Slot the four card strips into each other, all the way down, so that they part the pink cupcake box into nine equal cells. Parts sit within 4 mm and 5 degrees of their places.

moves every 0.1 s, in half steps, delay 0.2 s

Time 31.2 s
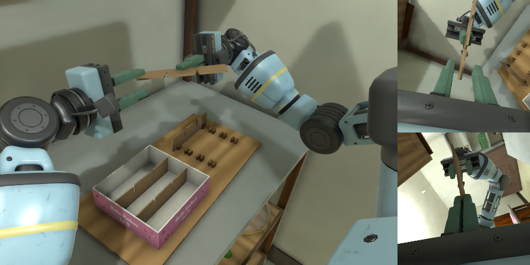C537 R494567385443498418516598487002e582598386 L478567369558506581516597481028e470597258

R486526478533506493500 L480524463476492478500
R486528478535508492500 L480526465474492478500
R486528476535506492500 L482524464474492478500
R486528478535506490500 L482524466474492478500
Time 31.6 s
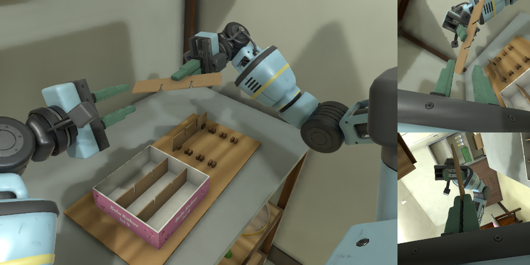C537 R491573381440519422521598508002e583597386 L473572360555511583532589467028e469596248

R487526480535506490500 L482524466474492478500
R487526480535508492500 L482524464474492478500
R487526480533506493500 L482524464474492478500
R487526480533506491500 L482524464474492476500
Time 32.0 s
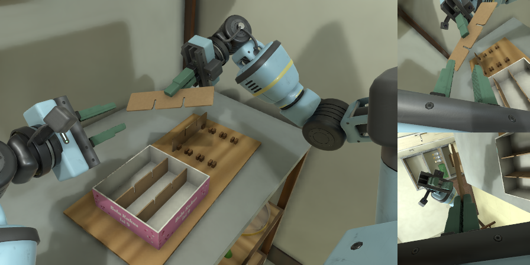C537 R488578376438543434528590532002e583596388 L469577353552519583548574453028e467593239

R487526482535506492500 L482524464474492478500e492476461
R489526482535506492500 L482526462474492478500
R489524480533508493500e487492496 L484526462474492478500
R487524480533508491500e483492493 L482524464474492478500
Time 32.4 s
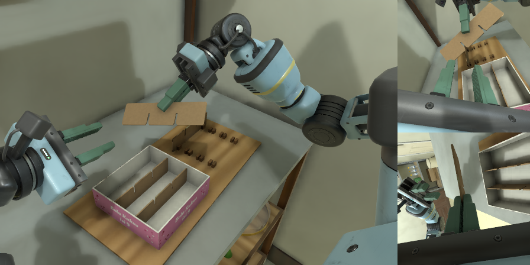C537 R486584372438561451535577553002e582595389 L465582345551526582563554444028e466588230

R487524482535506490500 L482524464474492478500
R489524484535506490500 L482526464474492478500
R489522482535506492500 L484524464474492478500
R489522482535506492500 L484524464476492478500
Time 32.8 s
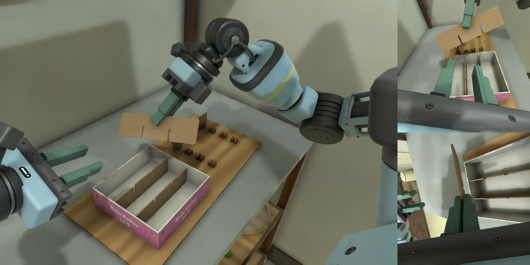C537 R483590368441576472543559569002e578592388 L461588337551533579574530440028e465584224

R489522482535506490500 L485520468478494479500
R487522484533506491500 L488516476481494485500
R487520484533506493500e471470499 L493512483486496490500
R489520484535506492500e470458505 L496508488491498493500
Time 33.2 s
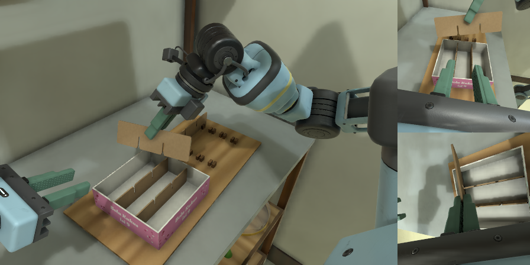C537 R480594364445584496550536579002e573588386 L458593330553539576580507441028e465581220

R492520485533506493500e470456501 L497504494
R492520485531506493500e469458495 L498500498500500498500
R492526487525506494500e473464494
R494534491519504495500e479472497 L500500500
